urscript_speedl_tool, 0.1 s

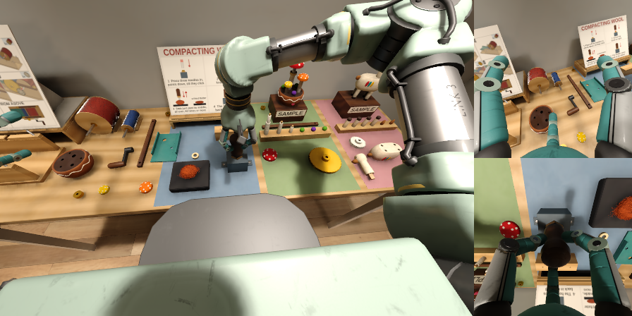R 3 385 327, 0 100 0, -91 0 42, 30, tips 0 -20 145, 22 11 146, -21 12 146. L -508 232 244, 16 20 97, 93 -35 -8, 142, tips 0 82 147, 71 -41 147, -71 -41 147. Base. Head -5 55. Camera 504, 0 82 57, 100 0 0

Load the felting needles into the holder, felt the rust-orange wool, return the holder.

speedl(in_tool([0.009, -0.008, -0.001, 0.01, -0.01, 1.94]), a=5) # right
rq_move(228) # right
set_thumb([0.000, 0.000, 0.000]) # right
set_index([0.000, 0.000, 0.000]) # right
set_middle([0.000, 0.000, 0.000]) # right
speedl(in_tool([0.000, 0.000, 0.000, 0.00, 0.00, 0.00]), a=5) # left
rq_move(0) # left
set_thumb([0.000, 0.000, 0.000]) # left
set_index([0.000, 0.000, 0.000]) # left
set_middle([0.000, 0.000, 0.000]) # left
set_base([0.000, 0.000, 0.00])
set_head([0.00, 0.00])
